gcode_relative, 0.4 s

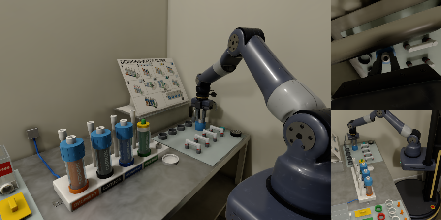R 631 -159 57, 0 0 -100, -95 -30 0, 23. Base. Camera -82 498 418, 82 -49 -31, -51 -86 1

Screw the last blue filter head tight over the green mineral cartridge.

G91 G1 X-1.5 Y5.8 Z21.2 A0.0 B0.1 C2.0 S0.4
